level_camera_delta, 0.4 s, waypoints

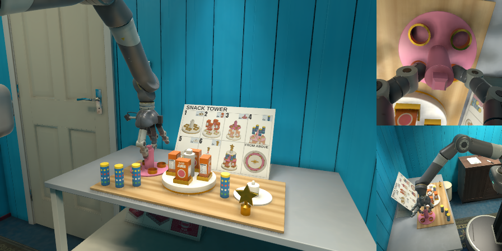R -161 300 970, 1 100 3, 32 -3 95, 33, tips 0 -30 175, 30 118 163, 0 27 177, -30 120 161. Camera 393, 0 19 98, 100 -1 0

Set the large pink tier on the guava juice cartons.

R501460499500500500485t500522493i500492506m500468487r500487510
